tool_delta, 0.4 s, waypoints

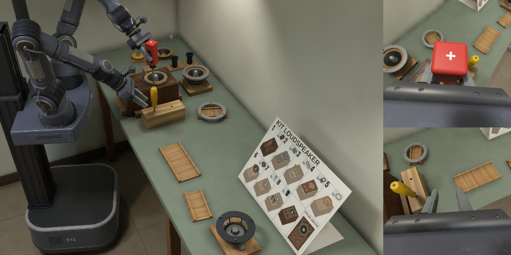R -192 1089 1492, 68 73 7, 9 0 -100, 36. L -170 1024 1748, 62 70 -36, -51 1 -86, 42. Base. Camera 2109, 0 63 77, 100 0 0

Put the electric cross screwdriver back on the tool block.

R499501500500500500500 L536509510487500512490 B500500500
